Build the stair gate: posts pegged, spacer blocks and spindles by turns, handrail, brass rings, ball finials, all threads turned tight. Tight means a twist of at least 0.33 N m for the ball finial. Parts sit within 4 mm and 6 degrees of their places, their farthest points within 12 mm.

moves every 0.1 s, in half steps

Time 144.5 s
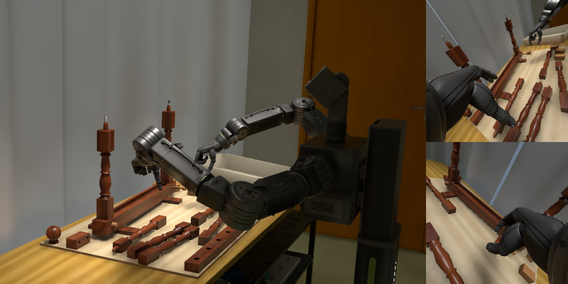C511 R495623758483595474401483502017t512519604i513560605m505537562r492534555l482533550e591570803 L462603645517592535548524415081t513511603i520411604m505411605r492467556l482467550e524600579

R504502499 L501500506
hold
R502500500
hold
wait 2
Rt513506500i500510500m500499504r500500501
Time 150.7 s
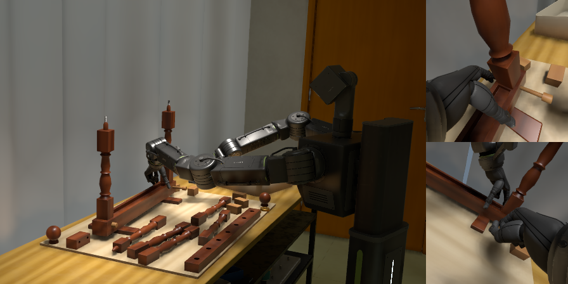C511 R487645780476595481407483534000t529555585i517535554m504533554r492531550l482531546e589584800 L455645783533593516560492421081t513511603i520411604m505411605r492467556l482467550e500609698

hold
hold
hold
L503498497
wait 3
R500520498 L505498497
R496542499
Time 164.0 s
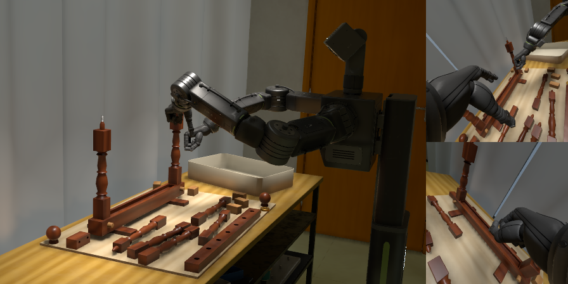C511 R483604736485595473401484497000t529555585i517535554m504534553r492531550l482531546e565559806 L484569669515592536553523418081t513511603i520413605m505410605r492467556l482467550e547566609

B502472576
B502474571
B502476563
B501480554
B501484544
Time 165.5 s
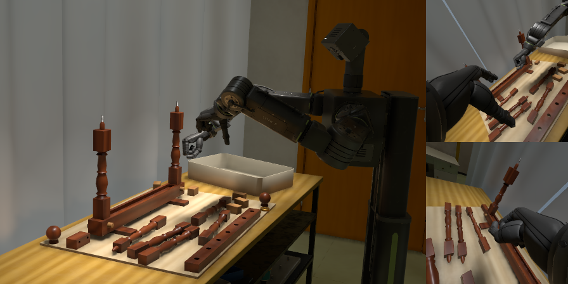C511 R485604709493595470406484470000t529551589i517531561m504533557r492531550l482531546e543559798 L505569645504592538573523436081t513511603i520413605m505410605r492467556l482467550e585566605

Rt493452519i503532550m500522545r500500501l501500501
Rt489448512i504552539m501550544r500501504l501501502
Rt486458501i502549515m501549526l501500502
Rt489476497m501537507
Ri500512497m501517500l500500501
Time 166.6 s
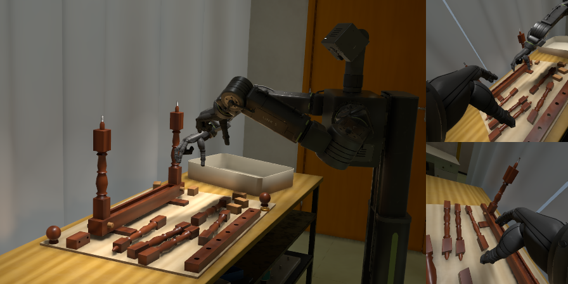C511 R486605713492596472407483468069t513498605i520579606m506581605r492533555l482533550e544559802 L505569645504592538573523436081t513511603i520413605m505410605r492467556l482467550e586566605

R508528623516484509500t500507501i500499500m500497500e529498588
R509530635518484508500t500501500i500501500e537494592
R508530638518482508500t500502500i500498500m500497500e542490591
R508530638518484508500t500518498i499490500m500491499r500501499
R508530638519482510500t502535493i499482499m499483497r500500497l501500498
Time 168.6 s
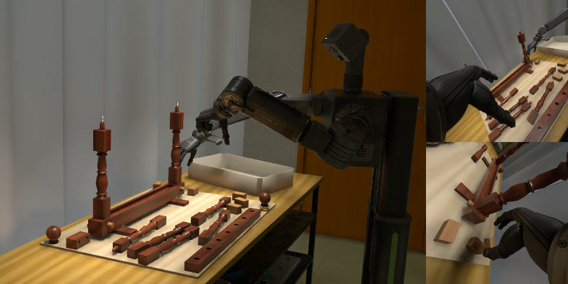C511 R472631813470594514438492422054t513506605i520573606m505572605r492534555l482533550e567569839 L504569645504592538574523436081t513511603i520413605m505410605r492467556l482467550e585566605

R456574514514488507500
R482576502
R496564499
R502540498
hold
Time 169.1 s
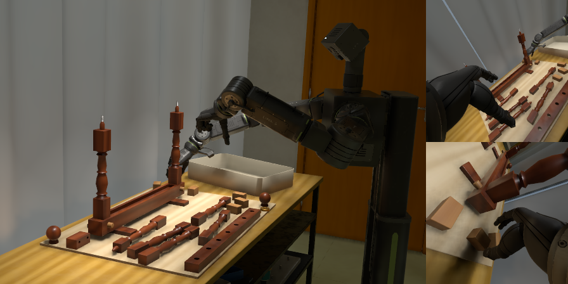C511 R466645815467593518442495419054t513506605i520573606m505572605r492534555l482533550e561578831 L505569645504592538573523436081t513511603i520413605m505410605r492467556l482467550e586565605

R502506500
hold
hold
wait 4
R502496500
hold
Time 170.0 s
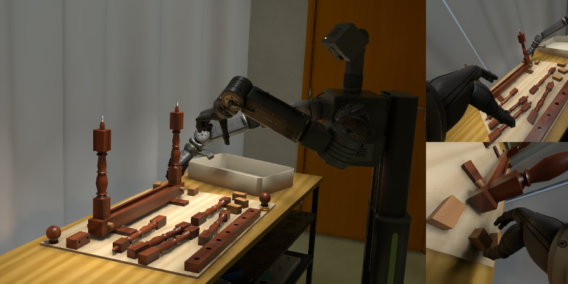C511 R466646815467593518442495419054t513506605i520573606m505572605r492534555l482533550e561579831 L505569645504592538573523436081t513511603i520413605m505410605r492467556l482467550e586565605

hold
hold
R502506500498502500500t500504500i500497500m500496501
R502514500498504500500t500505500i500496500m500495501
R502526500m500495500
R502532500t500504500i500496500m500494500
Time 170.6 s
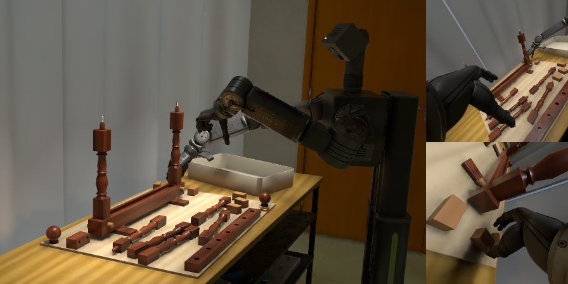C511 R465647815467593518441495420046t513510605i520569606m505568606r492534555l482533550e561580830 L505569645504592538573523436081t513511603i520413605m505410605r492467556l482467550e586565605

R502534500t500504500i500496500m500494500
R502534502i500495500m500495500
R502524502t500504500i500495500m500494500
Rt500504500i500494500m500494500
Rt500504500i500494500m500494500
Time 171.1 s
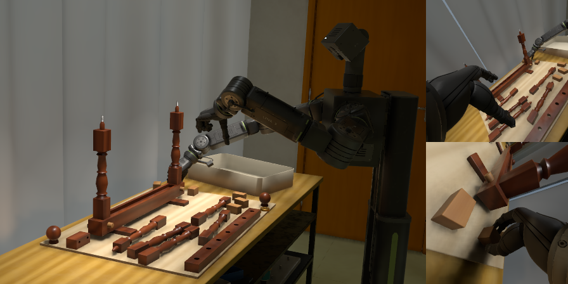C511 R465653815467593518441494420031t513516605i520561606m505558606r492534555l482533550e560585827 L505569645504592538573523436081t513511603i520413605m505410605r492467556l482467550e586565605

Rt500505500i500494500m500494500
Rt499500500i500494500m500499500
Ri500494499
Rt500504499i500498499m500497498
Rt501510498i499498499m500494498r500500499l501500499
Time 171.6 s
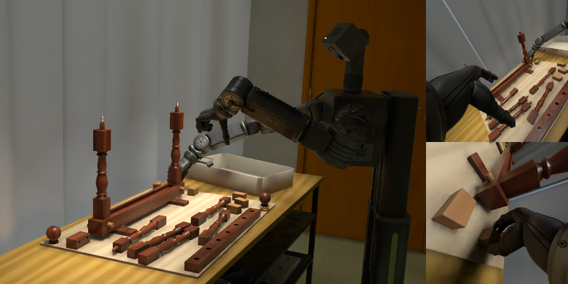C511 R465654815467593518441495420027t512516605i520556605m505556605r492534555l482533550e560585827 L505569645504592538573523436081t513511603i520413605m505410605r492467556l482467550e586565605

R504484499t502515497i499497499m500493498r500500497l501500498
R504458499t502515497i499494499
R508424498500502502500t501514497m499493498l501500498e508442535
R515396493500504502500m499492497r500500498l501500498
R533390481500510502500r500500498
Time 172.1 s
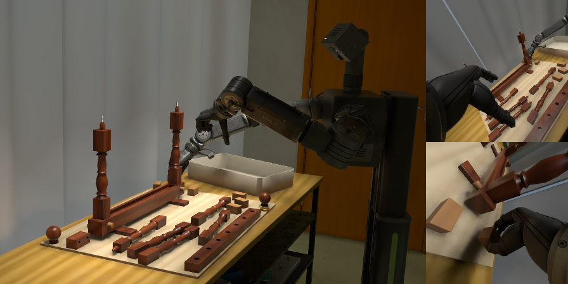C511 R466644814467592519440494420026t513518604i520556606m505556606r492534552l483533547e562577832 L504569645504592538573523436081t513511603i520413605m505410605r492467556l482467550e586566605

R560406464500518500500
R581430450500526500500r500500498l500500498e532388542
R591450437498530500500e537418537
R587462432496534501500e535460531
R569470422497546503500r500500498l500501498
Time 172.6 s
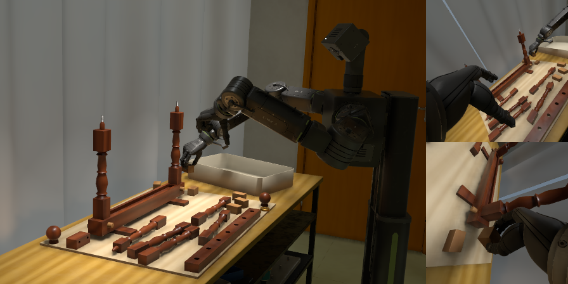C511 R481630804471592525426495433026t513518605i520556606m505556606r492534550l483533545e569559841 L505569645504592538573523436081t513511603i520413605m505410605r492467556l482467550e585566605

R542476409497566505500
R509484400498580509500
R480494398498590511500
R460504400498592511500r499501499l500501499e395524376
R448512403498594511500e393524347
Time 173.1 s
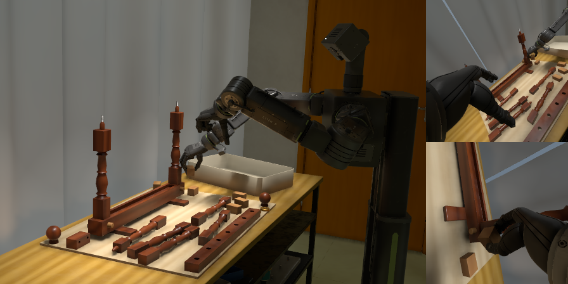C511 R481629785485592537402491482026t513518605i520556606m505556606r492534548l482534543e559565831 L504569645504592538574523436081t513511603i520413605m505410605r492467556l482467550e585566605

R442516404498592509500e397516318
R441518406500592508500e415510299
R436520432499576506500t500513497r500501499e435508305
R429522464499556506500e463522338
R430520499499532504500e484530387
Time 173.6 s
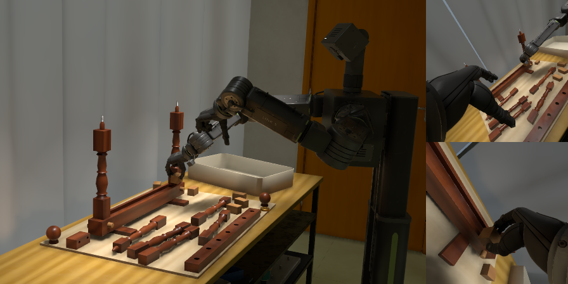C511 R468633771502591540407487534026t513518604i520556606m505556606r491535547l482535543e543567797 L504569645504592538574523436081t513511603i520413605m505410605r492467556l482467550e586566605

R439518520
R458512523
R477506517
R492502508
hold
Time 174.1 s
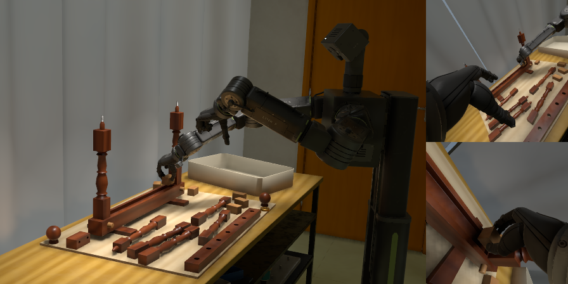C511 R461635774503592540408486537026t513518604i520556606m505556606r491535547l482535543e542571787 L505569645504592538573523436081t513511603i520413605m505410605r492467556l482467550e586566605

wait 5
R503498503
hold
hold
R504506509500498500500
R505512513500496498500
R505514513
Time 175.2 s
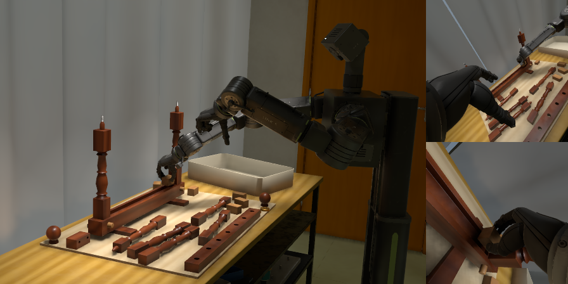C511 R461636775502592540408486536026t513518604i520556606m505556606r491535547l482535543e542572788 L505569645504592538573523436081t513511603i520413605m505410605r492467556l482467550e586566605

R504512509
R507508503
R508504500
R506506501497500495500
R503510505494500491500
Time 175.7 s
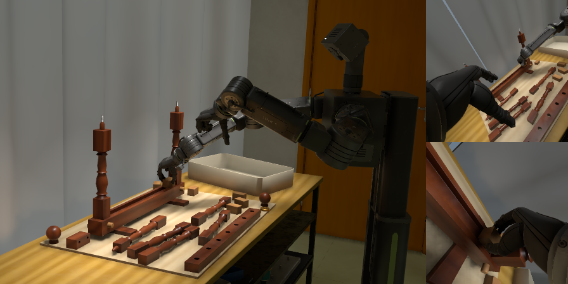C511 R461638776503592540407488535026t513518604i520556606m505556606r491535547l482535543e542573789 L505569645504592538573523436081t513511603i520413605m505410605r492467556l482467550e586566605

R499514506493500487500
R500514508495500487500
R501512506
hold
R503504503
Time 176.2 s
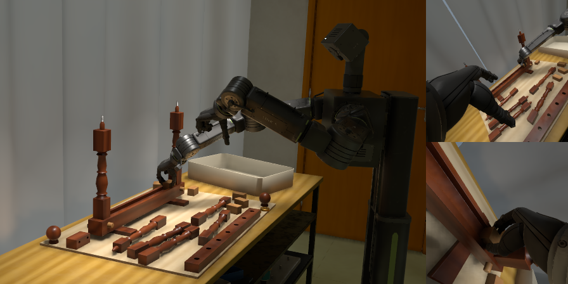C511 R461641776510592537407496536026t513518604i520556606m505556606r491535547l482535543e542575786 L504569645504592538573523436081t513511603i520413605m505410605r492467556l482467550e586566605

hold
hold
hold
R502500502t500510498i499496499m500495498r500501500 L506520529496496499500t500493501i500502500m500503500
R503498503t500503500i500499500m500498500 L511542559494492499500t500487501i500508500m500509500
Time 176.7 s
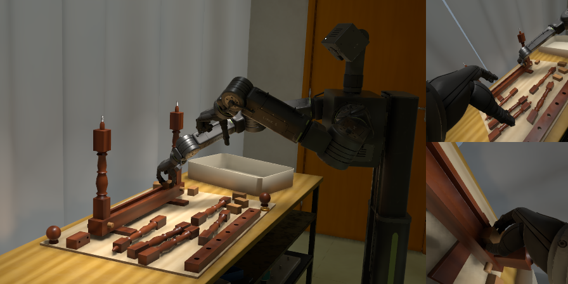C511 R461641776510592537407495536026t513517604i520556605m505556605r492536547l482535543e542575786 L505571647504593538574522437081t513507604i520415606m505412605r492467556l482467550e586566605

Rt500499500i500501500m500501500r500499500 L515564589489486498500t500485501i500510500m500512500
R505494503t500499500i500502500m500502500r500499500 L517578607487484499500t500494500i500508499m500512500
R502486500t500499500i500503500m500502500 L518586619485482499500t500495500i500502499m500505500
R502476498t500498500i500503500m500503500 L519588623485482499500i500504500m500505500
R501464494t500495500i500507500m500507500r500500501l500500501 L521588624485480499500t500492500i500502500m500502500
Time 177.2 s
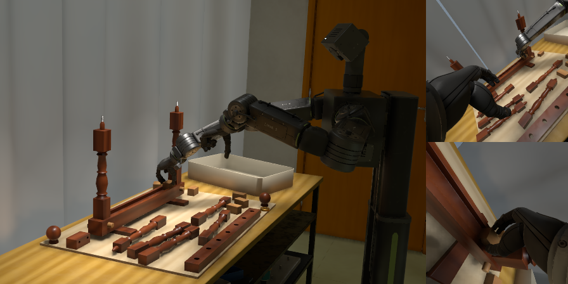C511 R461639776510592537407496536032t513515605i520559606m505559606r492535547l482535543e542575787 L508587667502596529581515444057t513495604i520426605m505425605r492467556l482467550e588568604

R504458491t500493500i500509500m500510500l501498502 L521590622485480499500t501485499i500507500m500506499r500500498l500500498
R532460479t500496500r500499505l500499504 L521588624485482499500t500497500i500501500m500502500r499500500l500500499
R566468463t500499500r500499504l500499503e501454543 L521588624485482499500t500505500l500501500
R598470452498498500500e502442555 L519588625485482499500l500500501
R615470452496496499500t500501500r500500504l500500504e504436554 L519588623485480499500e416566565
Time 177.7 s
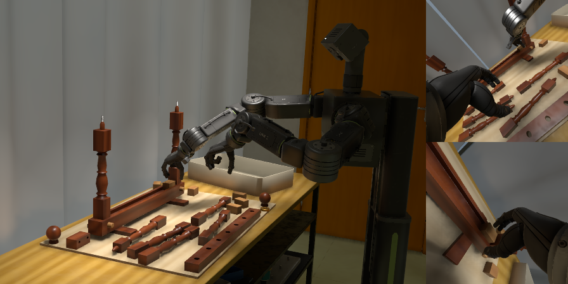C511 R470632770508593536406495535045t513510605i520568606m505568606r492534552l482533546e542567793 L511606691500598518588508454053t513493604i520428605m505427605r491467556l482467550e577577611

R613464484490488500500e516434582 L519588623485480499500t500502500e413572580
R601456521484478500500e531436616 L519588623484480500500e412570593
R582450556476468501500e550444645 L519588625484480500500e410556604
R568448575471464500500r500500501 L519588627484480500500e407532610
R558448586469460501500 L519588625485480499500e409512616
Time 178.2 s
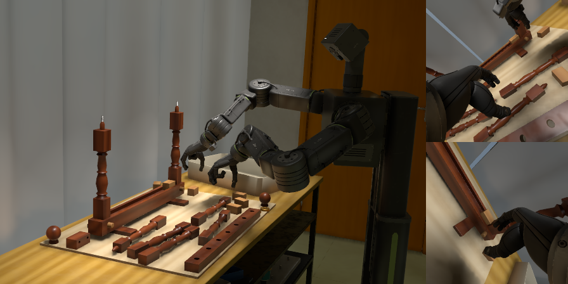C511 R487624775502597525402497518045t513511605i520568606m505568606r492534555l482533550e549555815 L515624715500600508594503466054t513494604i520427605m505427605r491467556l482467550e559589629

R554448587470460502500 L517592617485482499500e414498621
R550448587470460502500 L515596595487486499500e431494607
R550448587468460505500 L511598569490490500500e450494589
R550448587470460502500 L509590539e470496558
R550450587470460502500 L504574518e487504534
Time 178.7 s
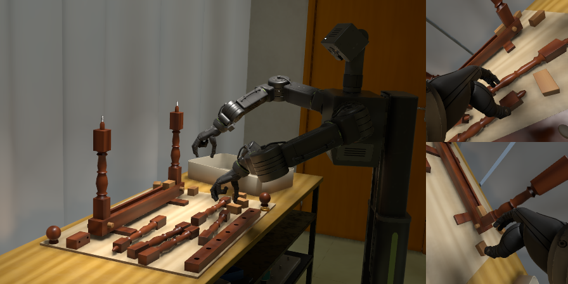C511 R496614792495600504400496491045t513511605i520568606m505568606r492534556l482533550e571552842 L517643731500600500596500473054t513494604i520427605m505427605r491467556l482467550e546589649

R547448586470460502500 L503548503
R547448586468460505500
R545448586468460505500
R543448587469460507500
R543448587468460505500
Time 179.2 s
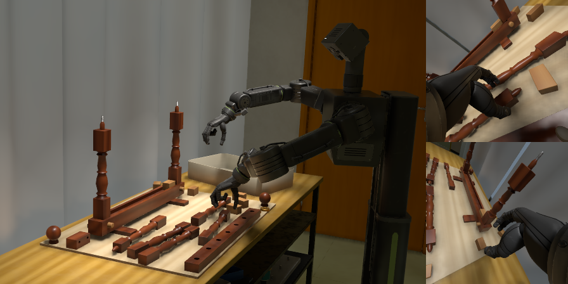C511 R506604808495598482407489466045t513511605i520568606m505568606r492534556l482533550e595555855 L517648732500600500596500474054t513494604i520427605m505427605r491467556l482467550e546589650

R543448585469462507500
R542452579471464506500
R538456572475466506500
R531462559479470505500
R524468546482476504500
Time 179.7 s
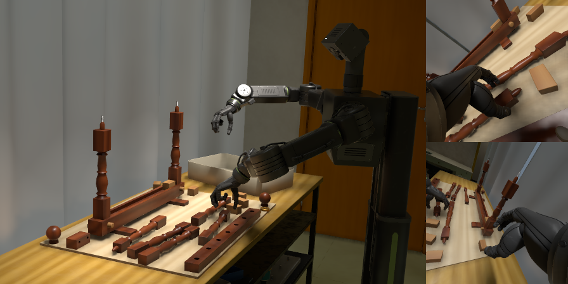C511 R513596823498593464417478448045t513511605i520568606m505568606r492534556l482533550e606559858 L517648732500600500596500474054t513494604i520427605m505427605r491467556l482467550e546590650

R517480529488484503500
hold
hold
hold
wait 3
R503498495 L502500498
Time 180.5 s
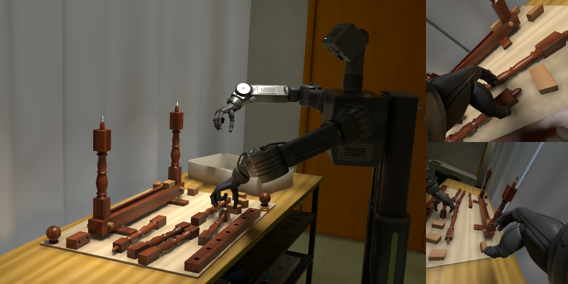C511 R514594826499592460420475445045t513511605i520568606m505568606r492534556l482533550e606559858 L517648732500600500596500474054t513494604i520427605m505427605r491467556l482467550e546590650

R503498493 L501500496
hold
hold
R501498496
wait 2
L502506498500498500500t500497500i500502500m500502500
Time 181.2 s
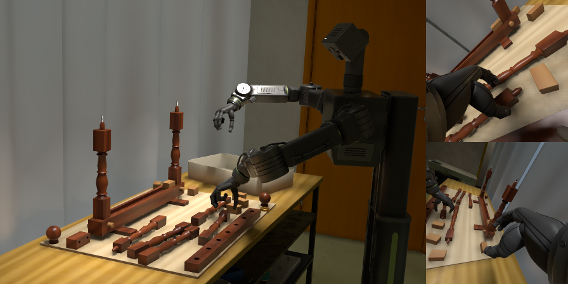C511 R514594825499592460420475445045t513511605i520568606m505568606r492534556l482533550e606559858 L517648731500600500596500474054t513494604i520427605m505427605r491467556l482467550e546590650

L502514498t500495500i500505500m500505500
L503526497t500495500
L503532497t500495500i500505500m500505500
L502534498t500495500i500505500m500505500
L502534498i500505500m500505500
